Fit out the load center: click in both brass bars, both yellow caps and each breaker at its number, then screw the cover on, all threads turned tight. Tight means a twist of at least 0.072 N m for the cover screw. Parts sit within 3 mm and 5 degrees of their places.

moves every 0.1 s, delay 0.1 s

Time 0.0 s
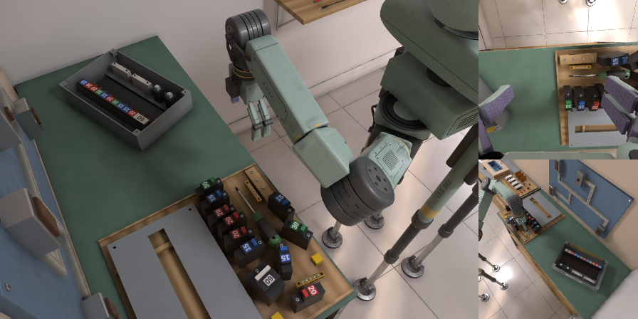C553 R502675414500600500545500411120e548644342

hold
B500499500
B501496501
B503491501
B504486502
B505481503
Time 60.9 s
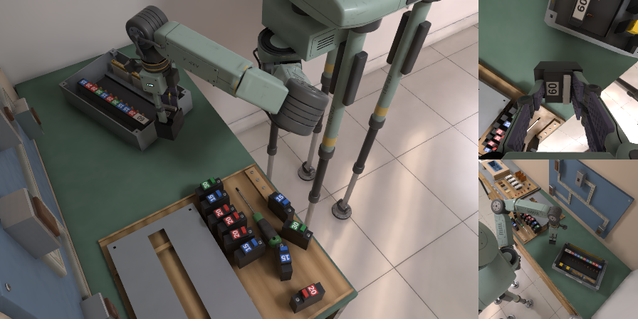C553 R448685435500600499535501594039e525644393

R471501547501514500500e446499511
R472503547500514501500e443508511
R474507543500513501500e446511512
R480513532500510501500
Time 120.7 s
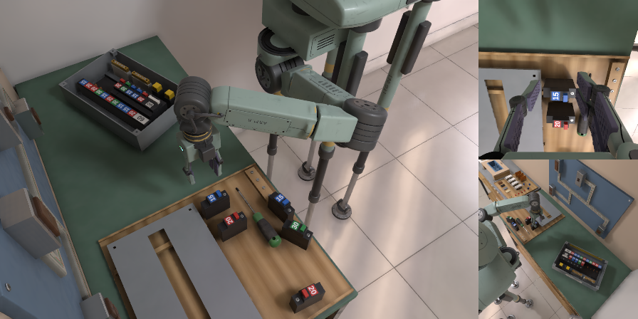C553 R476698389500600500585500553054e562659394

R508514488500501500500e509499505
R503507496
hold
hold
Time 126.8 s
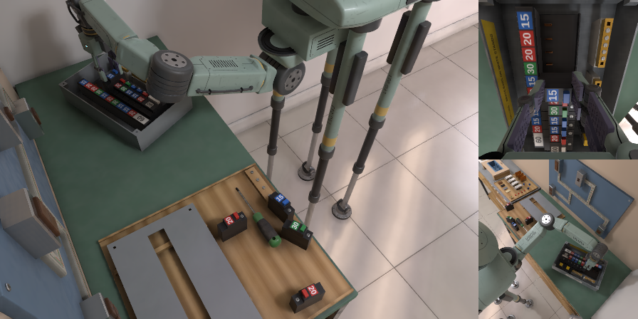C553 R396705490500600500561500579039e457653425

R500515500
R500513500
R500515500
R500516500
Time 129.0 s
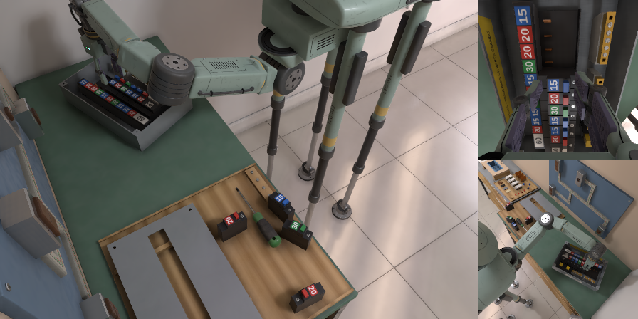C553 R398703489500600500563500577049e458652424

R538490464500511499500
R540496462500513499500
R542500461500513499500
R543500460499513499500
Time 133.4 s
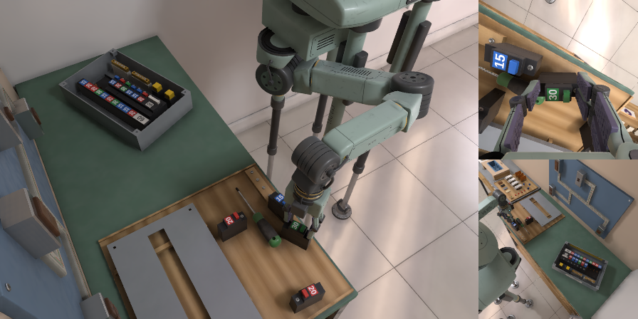C553 R533710362500600500586500448054e599666423

R500500500
R500499500500500500476
hold
hold
hold
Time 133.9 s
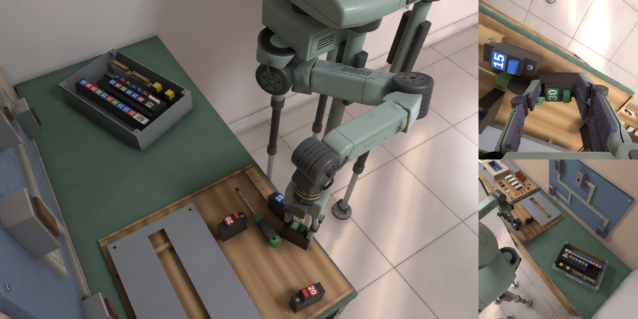C553 R533710362500600500586500448045e599666423

hold
hold
hold
hold
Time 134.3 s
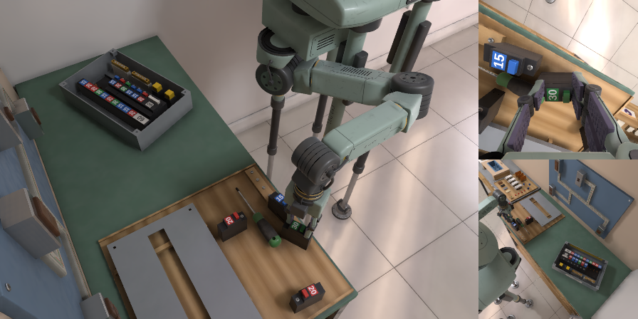C553 R533710362500600500586500448039e599666423

R500495500
R500485500
R499471501
R496457503500499500500
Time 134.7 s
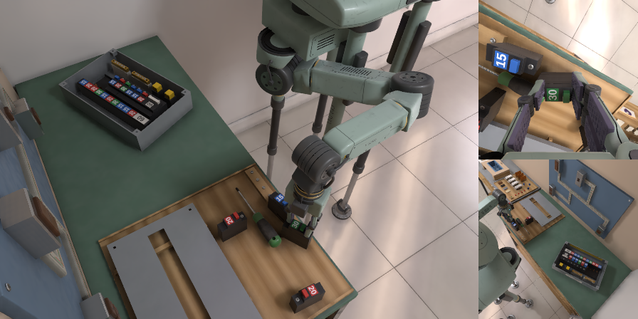C553 R533708362500600500586500448039e598665423

R488454511500497500500e490473501
R477460521500493500500e489473501
R467470531500490500500e489483496
R461479536500489500500e488493489
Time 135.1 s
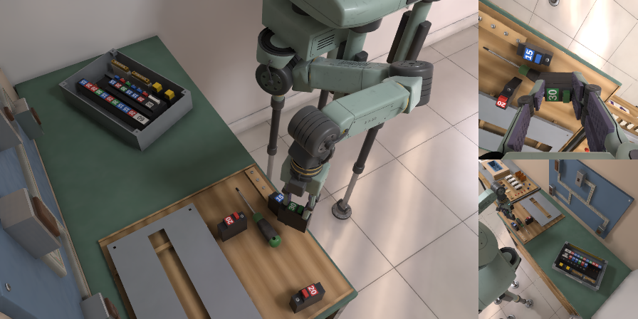C553 R529691367500600500588500453039e595655423

R458486538501488500500e487497485
R457492539501488500500e484496483
R457495540501487500500e482497481
R457497540500487501500e479497480
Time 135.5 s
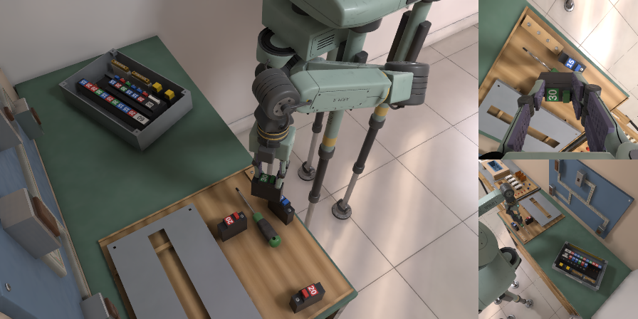C553 R512684382500600499595499468039e589652418

R456499540500487501500e476496478
R457500539501488501500e471497475
R457500539501488501500e466498473
R456501540500487501500e460500471
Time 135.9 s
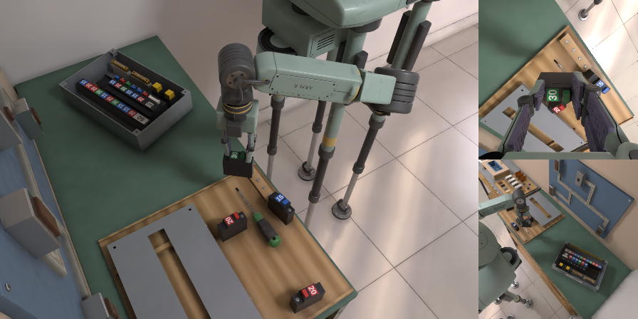C553 R492683400500600499599500487039e576649407

R456501540500487500500e455498472
R457500539501488500500e449499473
R457500540501488501500e447496478
R457500540500487501500e448487487
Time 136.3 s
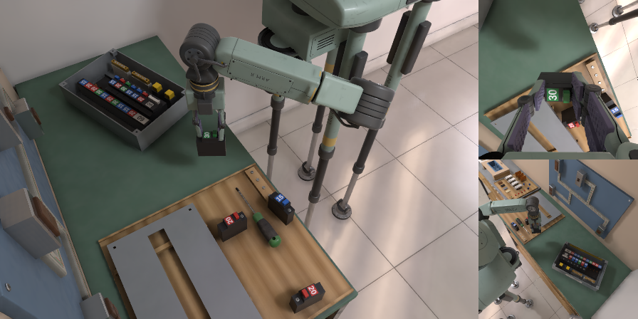C553 R477683415501600499600499503039e561648398

R456500540500487501500e445486491
R456500539500487501500e441492492
R455500539501487501500e437496494
R456500540500487501500e433500497
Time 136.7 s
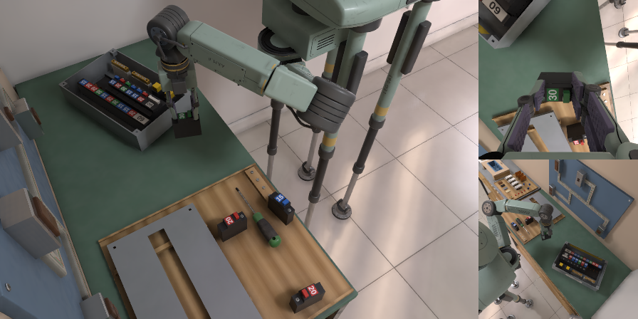C553 R459683431501600499598500521039e538644394

R456500540500488501500e431505500
R457500539500488501500e437501507
R456500539501487501500e438501513
R456500540500487501500e438504516
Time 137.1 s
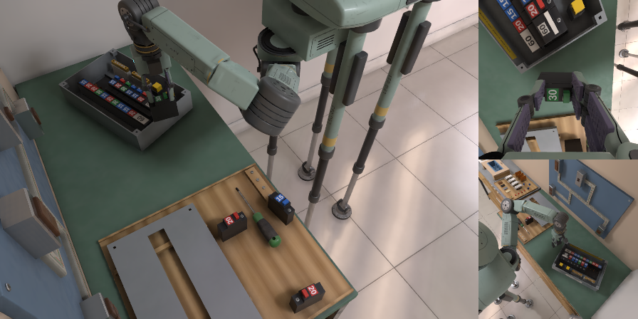C553 R441683447501600499593500538039e511644394

R457501539500488501500e441506520
R456500539500488501500e446501526
R457500539500488501500e448504529
R456500539500487501500e451503533
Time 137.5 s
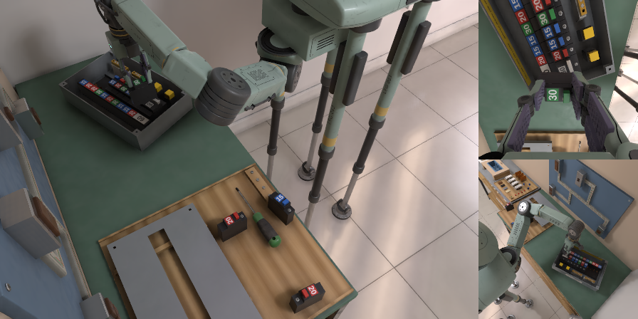C553 R424683464501600500584499554039e486645403

R456501539500487501500e457500536
R455500540500487501500
R456500539500488501500
R457501537500488501500
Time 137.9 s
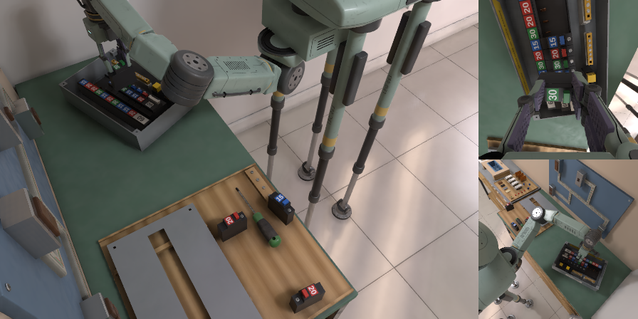C553 R406683480501600500573499568039e467644418

R464505532500489501500
R474510522500492502500
R485511511
hold
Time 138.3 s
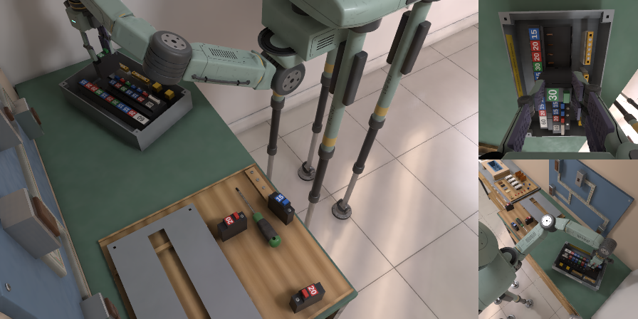C553 R392685494501600499562500578039e456645434

hold
hold
hold
hold
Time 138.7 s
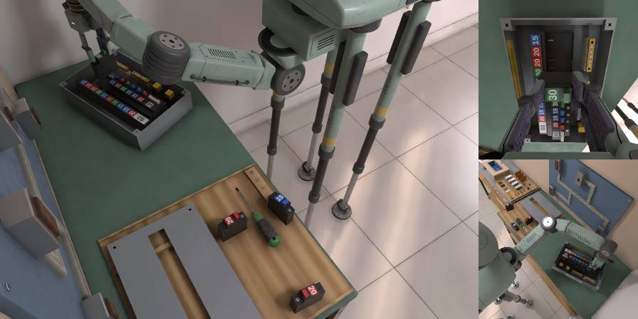C553 R390687495500600500562500579039e455646435

R500510499500499499500
R500521499
R500536498
R501543499
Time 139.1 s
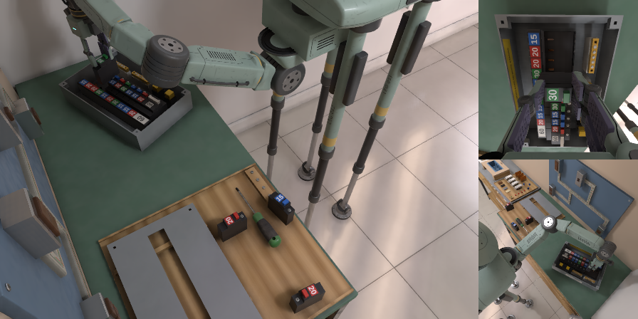C553 R390692494500600500561500579039e454648434

R502540499
R500529499
R500520500
R500515500
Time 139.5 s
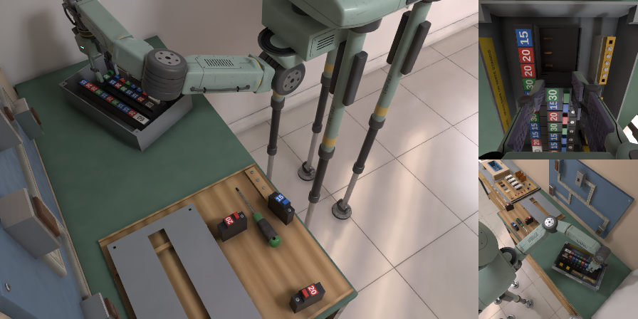C553 R391708494500600500561500579039e453655430

R500514500
R500514499
R500515499
hold
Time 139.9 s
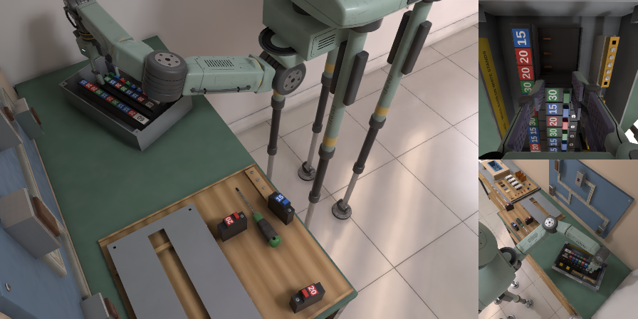C553 R391709494500600500561500579039e453655430

R500510499
R500505499
R500501499
R500498499
hold
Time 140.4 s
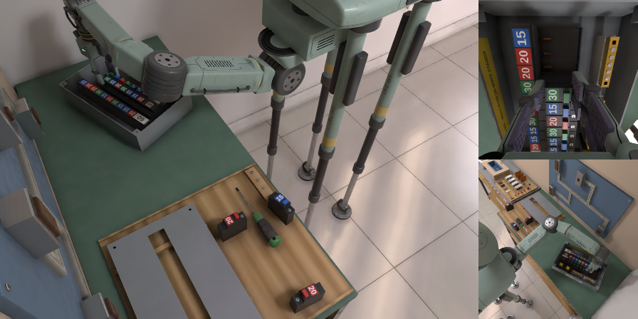C553 R391709494500600500561500579039e453655429

hold
R500498499500500500510
R500498499500500500509
hold
hold
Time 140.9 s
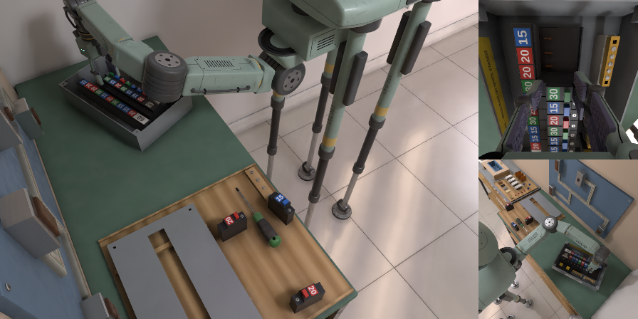C553 R391708494500600500561500579048e453655429

R501495500
R501486499
R506478492500501500506
R516475480500502500500
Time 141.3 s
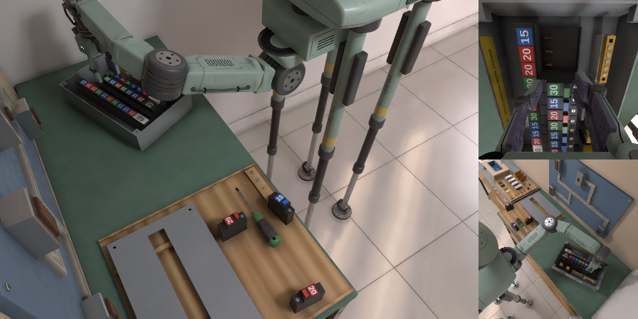C553 R391705494500600500561500579048e454654429

R525478468500503500500
R532484460500503500500
R533492458500504500500
R535497456500504499500
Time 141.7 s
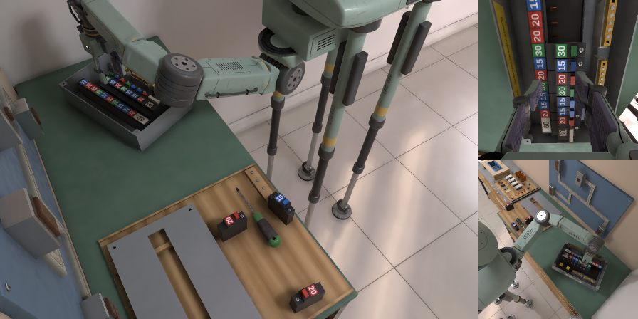C553 R402697480499600500564500577049e463649419

R535499456500504499500
R535500455500503499500
R535500456500503499500
R536501456500504499500
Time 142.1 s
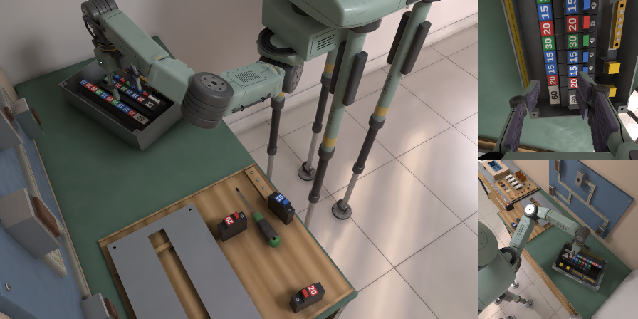C553 R416696462499600500568500573054e480650404

R535501456499504499500
R535501455499504499500
R535500455500504499500
R536500455500504499500
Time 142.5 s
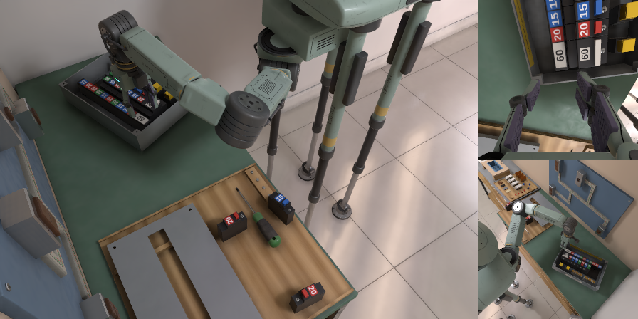C553 R430696444500600500572501569054e499653393

R535501456500503499500
R535501456500504499500e554502493
R535500456500504499500e555499497
R535500456499504499500e551503499
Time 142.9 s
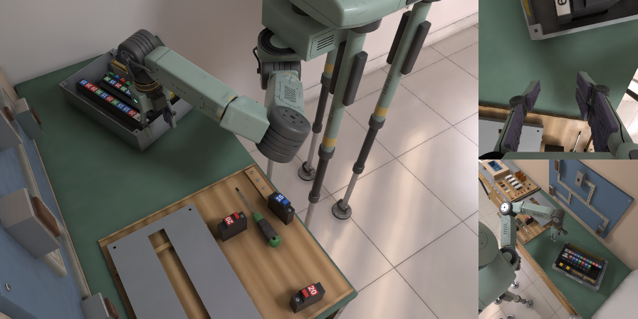C553 R445696426500600500576500565054e520658387

R535500456499503500500e553502503
R534501456500503500500e549502506
R535500456500504499500e547498510
R534500456500504499500e543497512
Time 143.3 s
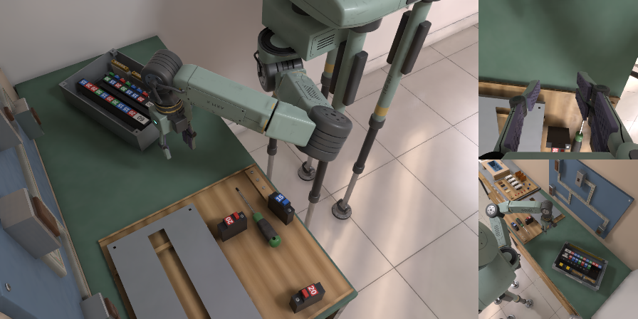C553 R459696408499600500579500561054e542659388

R535500456499504499500e541499513
R535500457499503500500e537496516
R535500456500503500500e533498515
R535500455500504500500e529501513
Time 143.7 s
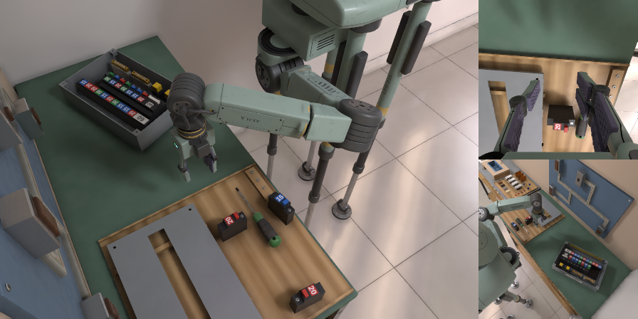C553 R474696390500600500582500557054e559658393

R533503458500504499500e524496514
R533507459499504499500e521498513
R528510465
R518515477499502500500
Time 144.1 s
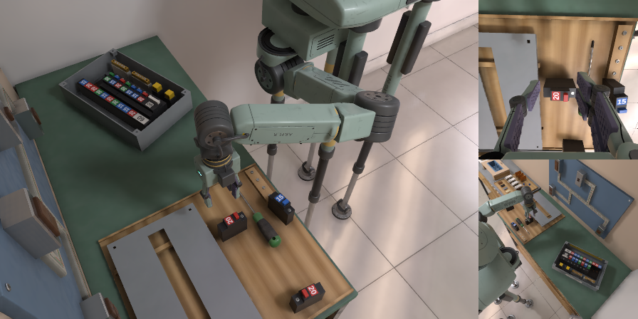C553 R489699371500600500585500552054e572659399

R508514488
R502508496
hold
hold
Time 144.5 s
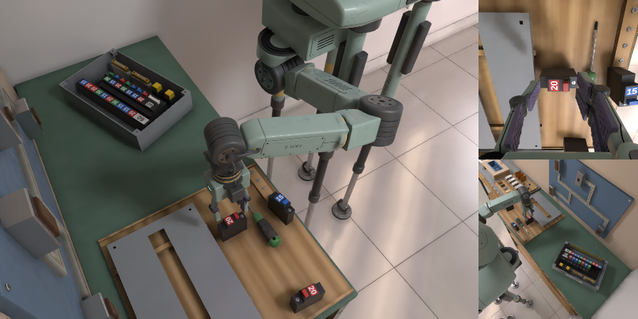C553 R491702368500600500586500551054e573661399

hold
R500509500
R500517501
R501520501
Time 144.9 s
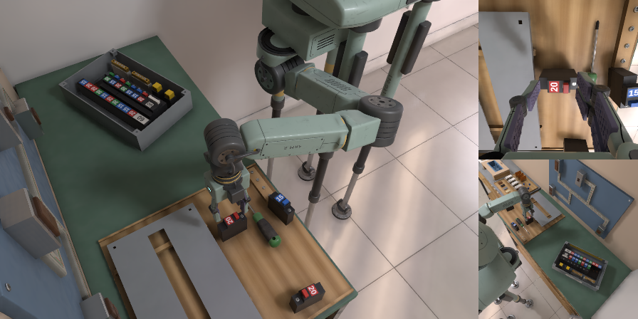C553 R491705368500600499586500551054e573662399

R500516501
R500509500
hold
hold
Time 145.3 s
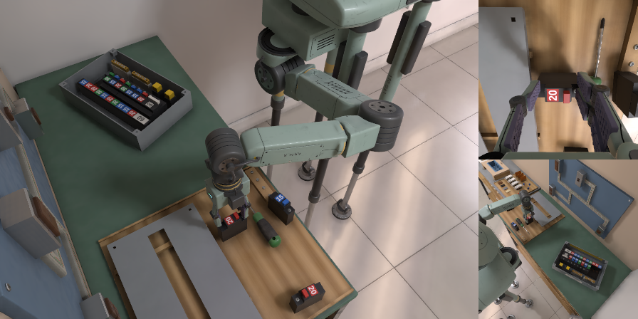C553 R491710368500600499586500551054e574665399

R500499500500500500476
hold
R500500500
hold
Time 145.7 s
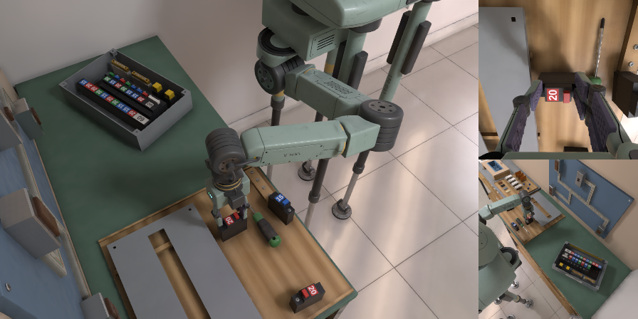C553 R491710368500600499586500551044e574665399

hold
hold
hold
hold
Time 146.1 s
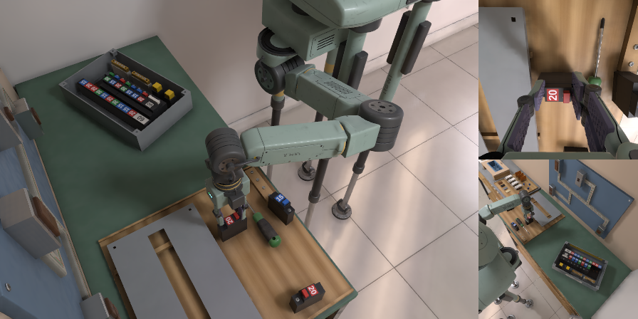C553 R491710368500600499586500551039e574665399

R500499500
R499490501
R496479504500499500500
R489467513500498500500
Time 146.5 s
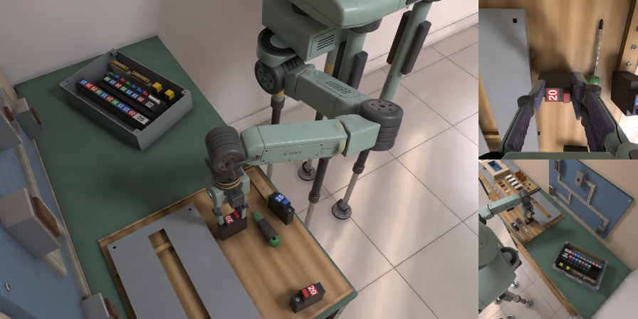C553 R491707369500600500586500551039e574664399

R482460522500498500500
R474462532500498500500
R469470538500497500500
R465478543501497500500
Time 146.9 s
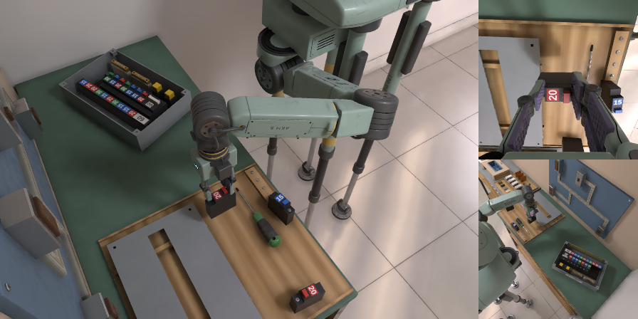C553 R482693379500600499584500554039e569656399

R464482544501496500500e470490490
R464487544500496500500e467493489
R464490545500496501500e466490492
R462492546500497501500e460494490
